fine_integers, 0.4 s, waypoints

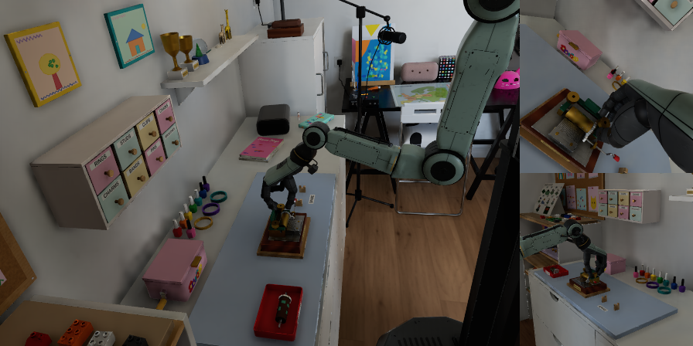R 568 -128 963, 0 0 -100, 100 -9 0, 23, tips 20 35 149, 31 77 150, 8 77 150, -13 48 79. Camera 500 873 1658, 11 -86 -49, -99 -5 -12
56800,-12812,96280,23149,21220,-74,2278,1986,3505,14864,3050,7733,14969,825,7654,14992,-1329,4842,7933

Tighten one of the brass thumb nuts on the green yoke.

56754,-12741,96283,24049,20191,-76,1997,1984,3497,14874,3051,7190,14970,829,7681,15025,-1327,4842,7944
